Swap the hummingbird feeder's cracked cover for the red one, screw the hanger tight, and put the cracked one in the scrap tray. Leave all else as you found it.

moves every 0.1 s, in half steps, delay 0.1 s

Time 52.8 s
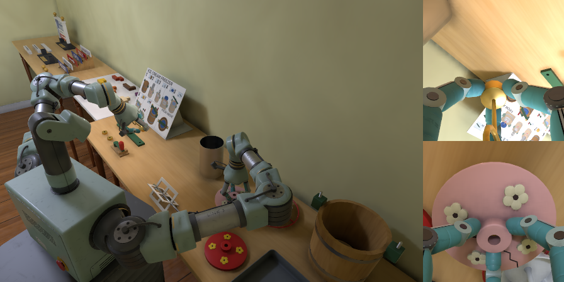C534 R526697449500600500580499559032t500476646i521511646m479512646e543634380 L432653502536582545422553466023t500519646i516490646m483490646e347611503

R434570497500470502500
R460560497500482500500t500505498i492497497
R479546497
R491528498
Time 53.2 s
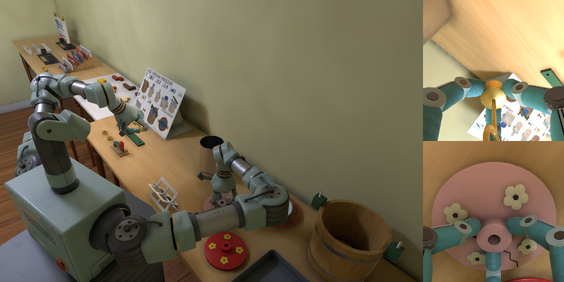C534 R516707449500600500570500571032t500476646i521512646m479512646e543640383 L432653502536582545422553466023t500519646i516490646m483490646e347611503

hold
hold
hold
hold
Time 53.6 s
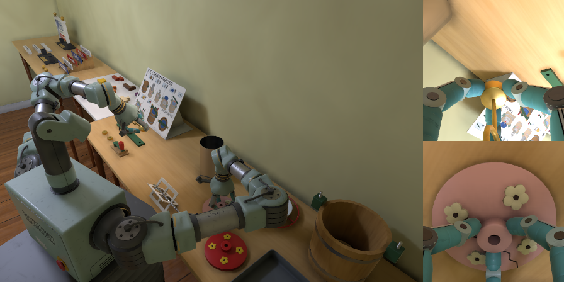C534 R515710448500600500569500572032t500476646i521512646m479512646e543642384 L432653502536582545422553466023t500519646i516490646m483490646e347611503

hold
hold
R500498498
R501498498
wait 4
Rt500502499i496498498m504498498
Rt500499500i499500500m501500500
Rt500499500i501501500m499501500
R498494499t500497500i502502500m498501500
R498484499t500496500i503502500m496502500
R499468496t500494500i505503500m494504500 Li493504496
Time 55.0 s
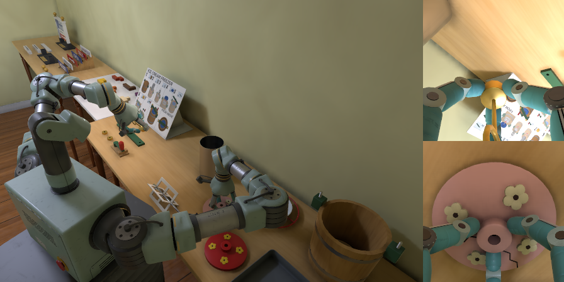C534 R516709448500600500569500572037t500474646i523513646m477513646e543642384 L432653502536582545422553466023t500519646i516490646m483490646e347611503

R500450490i505503500m495503500
R501438477500502500500t500497500
R500446449500504500500 Lt500495498i492504497m507504497
R503460417500506500500t500499501 Lt500494498i491505497m508505497
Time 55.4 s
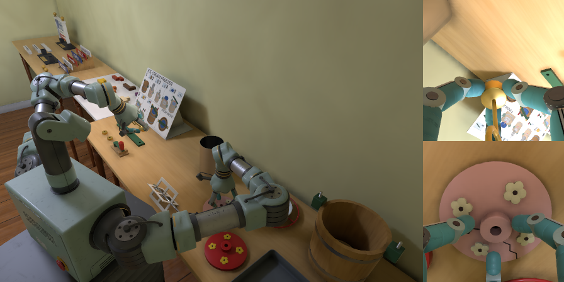C534 R516704448500600500569500572047t500469646i527516646m472516646e543639383 L432653502536582545422553466023t500519646i516491646m483490646e347611503

R504478386500508500500t500499501 Li491505496m509505496
R505486367500508500500
R505492357500508500500 Li492504497m507503497
R506492355500508500500i501500501 Lt500495498i493503497m506503498
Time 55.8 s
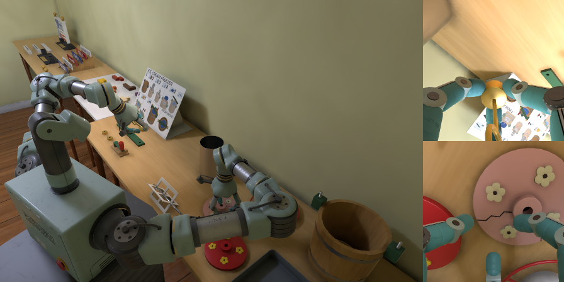C534 R517700434500600501572499570049t500467647i528516646m472516646e546637370 L432653502536582545422553466022t500520646i516491646m483490646e347611503

R505494357500508500500 Lt500496498i494502497m506502498
R505494365498508500500 Li494502497m505502498
R502496388498508500500 Lt500497499i495502498m505502498
R501496418
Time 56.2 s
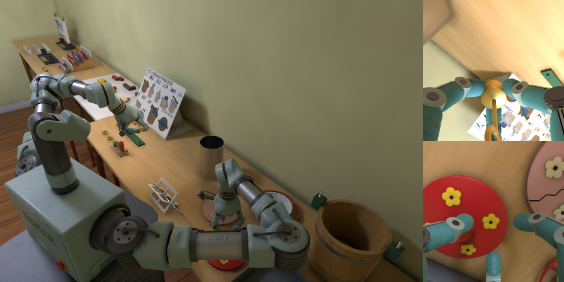C534 R518699411500600501575499566050t500467647i529516647m472516646e545639344 L432653502536582545422553466023t500520646i516490646m483490646e347611503

R500496449 Lt500496498i494503497m506503497
hold
Li494503498m505502498
Lt500495498i493503497m506503497
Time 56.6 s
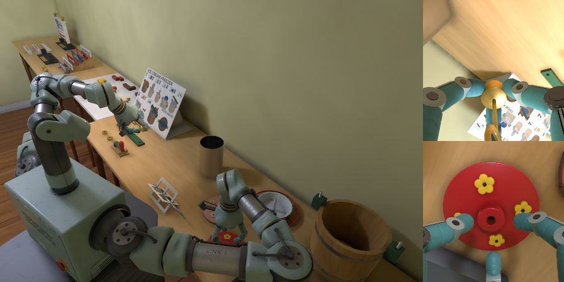C534 R518699403500600501576500565050t500467647i529516647m472516646e544640337 L432653502536582545422553466023t500520646i516491646m483490646e347611503

Lt500493497i491505496m509504496
Lm509505496
R498498499t500501499i498499499
R498508499t500505499i494497498m504497499 Li490505496
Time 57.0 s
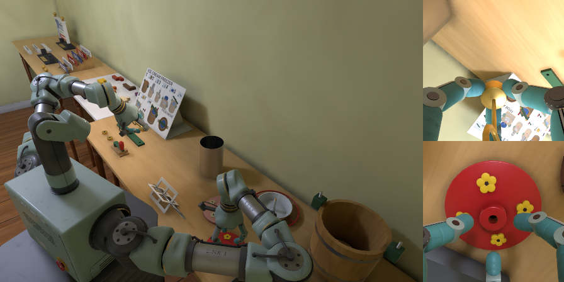C534 R519699402500600500576500565050t500467647i529516647m472516646e544640337 L432653502536582545422553466022t500519646i516491646m483490646e347611503

R496518499t500501500i499500500m500500501
R495536497t500503499i496498499m504498499
R495550497t500498501i502501501m499501501
R495552497
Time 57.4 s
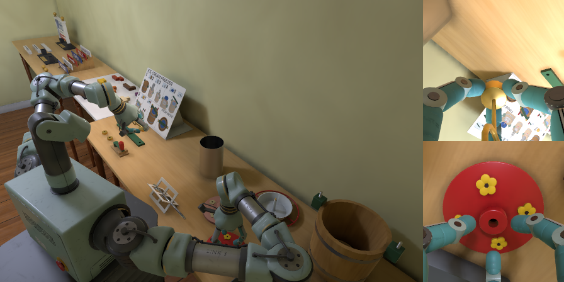C534 R518702402500600500576500565043t500470646i525515646m474515646e544641337 L432653502536582545422553466022t500519646i516491646m483490646e347611503

R498546499t500502501i498499501m502499501
R498530499t500505500i496498500m504498500 Lt500494498i491504496m508504497
Rt500506500m505497500
R498506500t500503499i497498499m503498499
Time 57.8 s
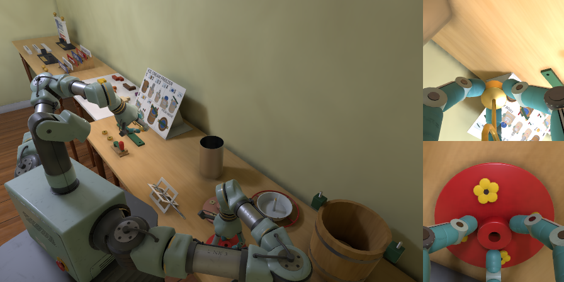C534 R518709402500600500576500565038t500473647i523513647m477514647e544644337 L432653502536582545422553466023t500519646i516491646m483490646e347611503

Rt500508497i490495496m509494496 Lt500495498i492504496
Rt500503499i497498499m503498499 Li493504496m507503497
R498496499t500505499i494497498m507496498 Lt500496499i494503497m506503498
R498482499t500506498i493496497m508496497
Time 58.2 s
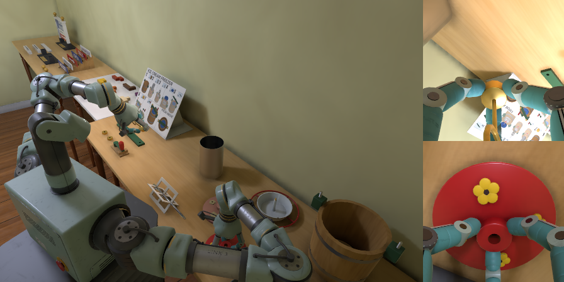C534 R518709402500600500576500565033t500476646i521512646m478512646e544644337 L432653502536582545422553466023t500519646i516491646m483490646e347611503

R500468500500502500500
R511450510500510500500 Lm506502498
R524440523500520500500t500505499i494496498m507497498 Lt500497498i495502498m505502498
R540438538500532500500 Li496502498m504501498
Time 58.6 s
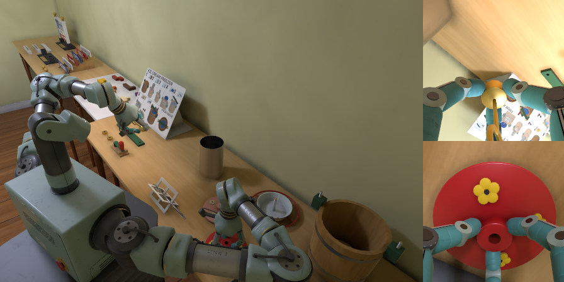C534 R519705403500600500577500563032t500477646i521512646m479512646e544643337 L432653502536582545422553466023t500520647i516491646m482490646e347611503

R553444549500542500500t500505498i493496497m507497497 Lt500498499i496501499m503501499
R561452557500548500500i493496497 Lt500496499i495502498m505502498
R565458558500550500500t500503498i495497498m505497498 Lt500494498i492504497m508504497
R566462560500552500500t500503499i496498499m504498499 Li492504496
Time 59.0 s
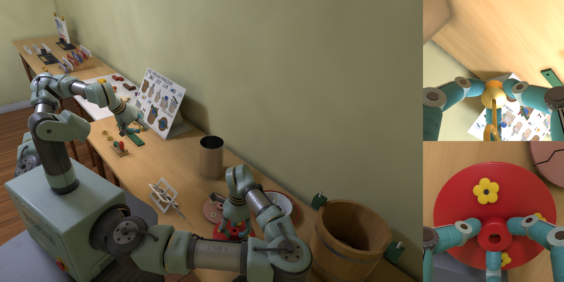C534 R526698410500600500589500546032t500477646i521512646m479512646e545640341 L432653502536582545422553466024t500520646i517490646m482490646e347611503

R566466560500552500500t500504499i494497498m505497498 Lt500495498
R566468560500552500500t500506498i492496497m507496497 Lt500496498i494503497m506503497
R566470560500552500500 Lm505502498
R566470560500552498500t500505499i494496498m507497498 Lt500497499i495502498
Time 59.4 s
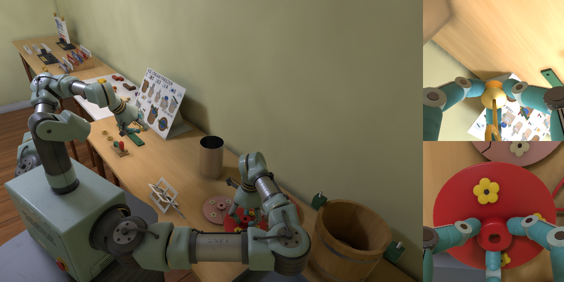C534 R536693419499600500598501522032t500477646i521512646m479512646e546637348 L432653502536582545422553466023t500520646i516491646m483490646e347611503

R563470559500550498500t500504499m506498498 Lt500496499i494503498
R553474551500544498500i495497498 Lt500495498i493503497m507503497
R542478539501534498500t500503498i496498498m504498498
R526486525502522500500t500502499i497499499m503499499 Lt500496498i494503497m506503498
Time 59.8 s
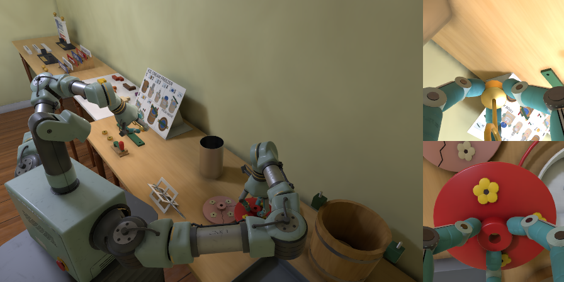C534 R546689428499600500600501497032t500477646i522512646m479512646e546635357 L432653502536582545422553466023t500520646i516490646m483490646e347611503

Rt500501499m502499499 Lm505503498
Rt500503499i495497498m504498498
Rt500504499i493496498m506497498 Lm506503498
R498496499500500498500t500505498i492496497m507496497 Lt500495498i494503497m507503497
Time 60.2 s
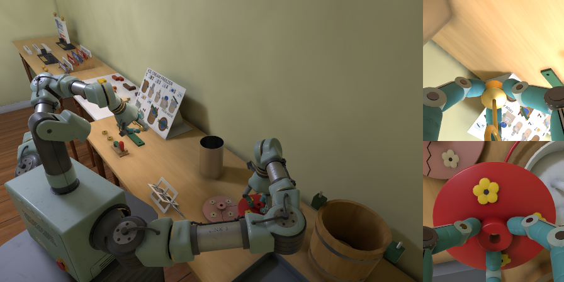C534 R548688430499600500599501490033t500476646i522512646m479512646e546635360 L432653502536582545422553466023t500520646i516491646m482490646e347611503

Rt500505498i492496497 Li493503497
R498496499i493496497
R500496500m506497498
R508498508t500504499
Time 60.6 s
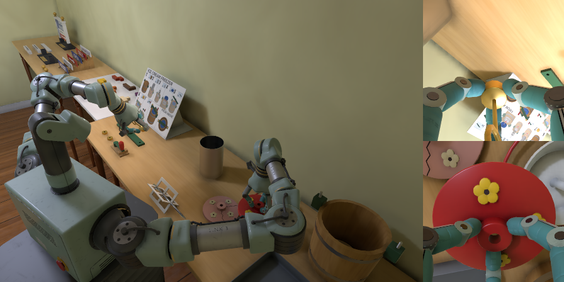C534 R548688430500600500599500490032t500477646i521512646m479512646e546635360 L432653502536582545422553466023t500520646i516491646m483490646e347611503

R521498520
R543498541
R564500561i494497498m506498498
R582500577i495497498
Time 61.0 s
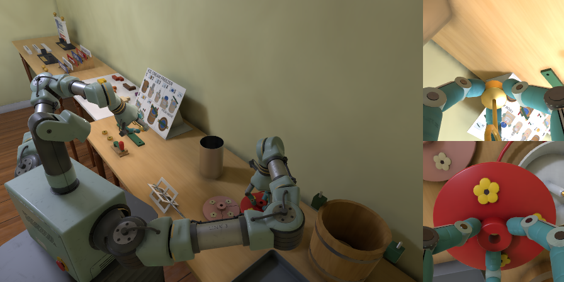C534 R552688434500600500599500490032t500476646i521512646m479512646e546634362 L432653502536582545422553466023t500520646i516491646m483490646e347611503

R592502585m505498498
R585508579t500503499m505498499
R571520563i496498499m504498499
R545536541m504499499
